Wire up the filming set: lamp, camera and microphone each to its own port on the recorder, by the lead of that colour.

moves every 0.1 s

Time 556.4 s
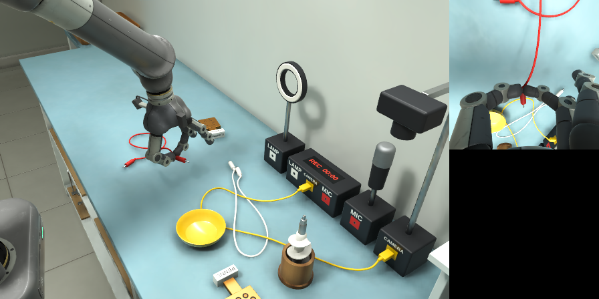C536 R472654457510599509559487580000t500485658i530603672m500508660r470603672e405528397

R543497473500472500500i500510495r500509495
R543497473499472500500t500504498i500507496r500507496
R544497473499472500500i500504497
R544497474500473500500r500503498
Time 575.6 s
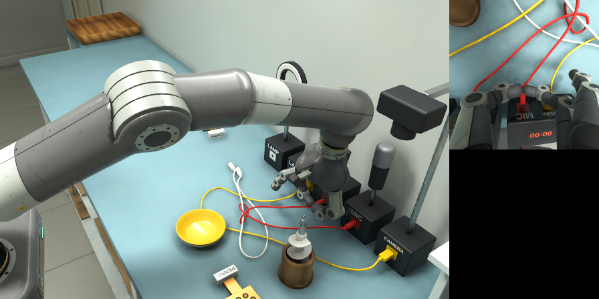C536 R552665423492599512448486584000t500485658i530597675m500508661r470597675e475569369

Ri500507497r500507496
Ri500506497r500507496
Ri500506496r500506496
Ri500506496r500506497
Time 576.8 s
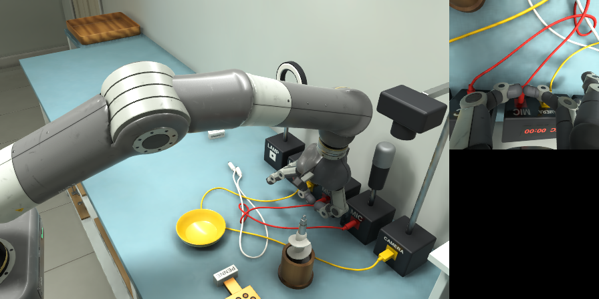C536 R553665424495599515438485577000t500484659i530614665m500508661r470615664e475569367

R506499506i500499501m500489494r500498501
R507499507t500508496m500488493r500497502
R506499505t500508495i500498502m500487492r500497502
R505499505
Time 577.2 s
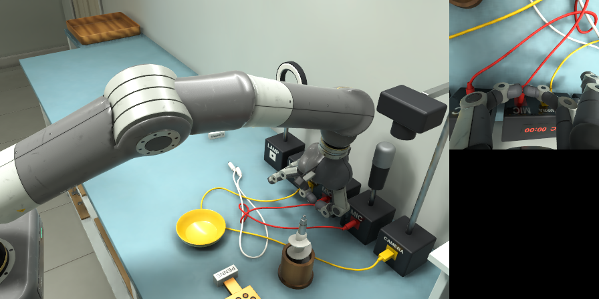C536 R554665425494599515438485577000t500484659i530613666m500508661r470612666e475570368

R505499505500498499500t500509494i500497502m500486491r500498502
Ri500499500m500485491r500498502
hold
Rt500511494i500498501m500484490r500497502
Ri500497502m500483489
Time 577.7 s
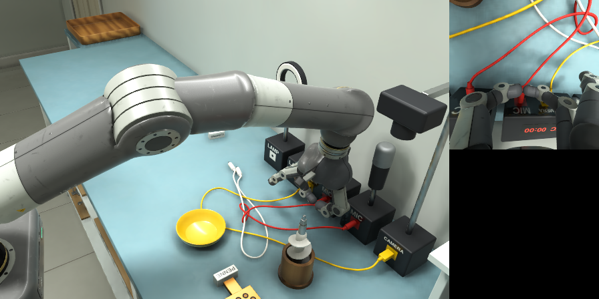C536 R554665425495599515438485577000t500485659i530610668m500508661r470609669e475570368

R504499503
R501500501t500512493i500497502m500481488r500498501
R499500499t500510493i500499500m500484489r500499500
R499500499t500504496i500507495m500495494r500507495
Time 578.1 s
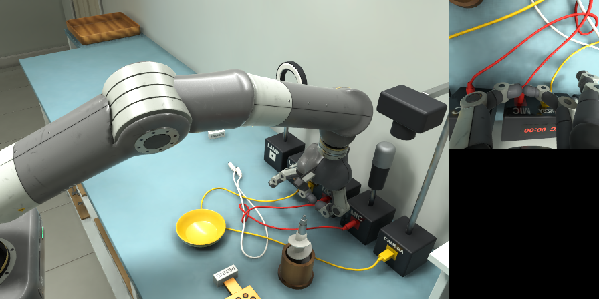C536 R554665424495599515437485577000t500485659i530607669m500508661r470608670e475569367

Rt500497499i500514490m500507498r500515489
R498500499t500494500i500516488m500511500r500514490
R498499500t500494500i500510493m500511501r500510492
R499497500i500505496m500508501
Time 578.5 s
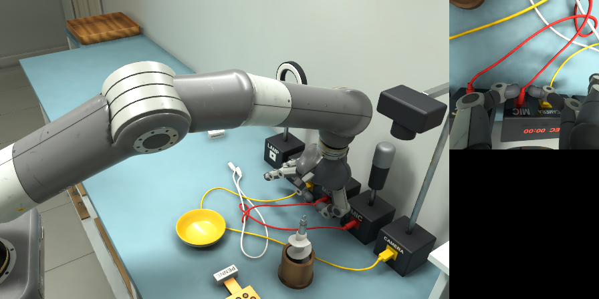C536 R553665424495599515437485576016t500480658i530624658m500518660r470623658e475568367

R500496499m500503500
R498495498500500501500m500499500
R494491499499499502500m500499500
R489485501498496504500
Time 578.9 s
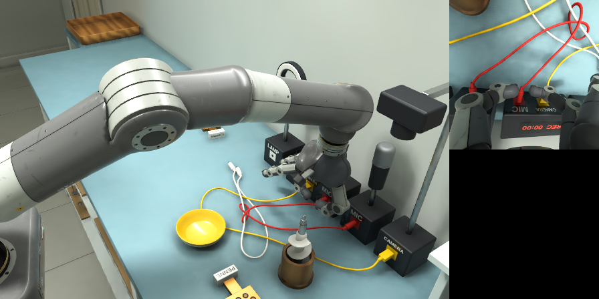C536 R552661424493599514436485575018t500478658i530625657m500519660r470625657e474567367

R481481505497491504500
R475480510497486504500
R471482515498481502500t500501500
R470486521501477499500
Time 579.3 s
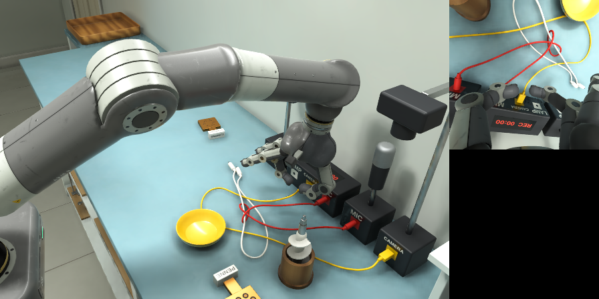C536 R540654429487599509420484558017t500478658i530625657m500519660r470625657e470562369

R469491525503474497500
R469495527503473497500
R471499530502472497500
R472504532500472498500
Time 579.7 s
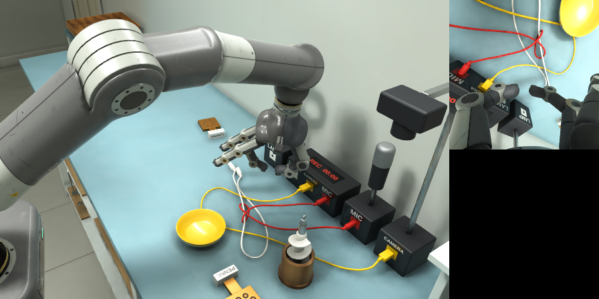C536 R527652441489599507403488520017t500479658i530625657m500519660r470625657e466556371

R472509534499473498500e501504517
R473513536498473499500e503508520
R475512534498474499500e502509523
R478511531498477499500
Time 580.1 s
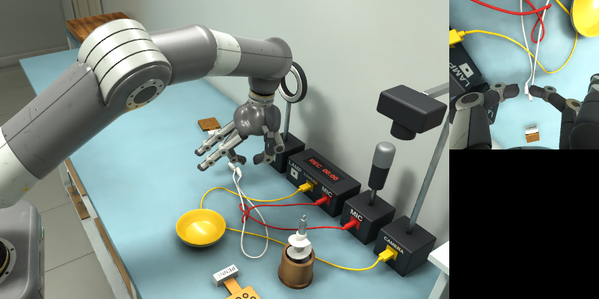C536 R516657456489599499403489480017t500479658i530625657m500519660r470625657e466559380

R484508522499483499500
R490505514500490499500
R494503507500495500500
R498501503500498500500
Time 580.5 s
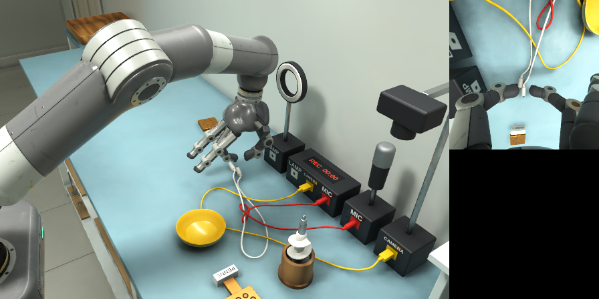C536 R512659462490599497406490466017t500479658i530625657m500519660r470625657e466561385

hold
hold
R500508499500500500500t500503500m500497500
R499517499499499501500t500502499i500499501m500497498r500499501
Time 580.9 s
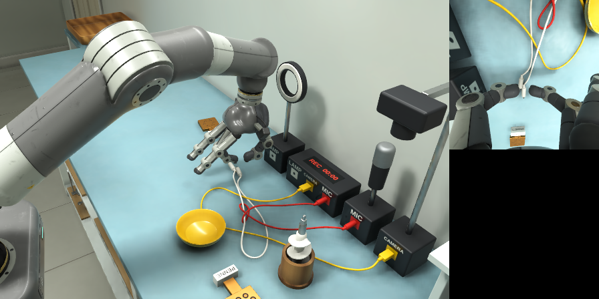C536 R512662462490599497407490466014t500480658i530625657m500518660r470625657e467561386

R500525499t500502500i500500499m500498500r500501500
R500528500500499501500t500502499i500499501m500496498r500499501
R499524500500499501500t500501501i500501499m500499501r500499500
R500517500t500502499i500499502m500496499r500499501
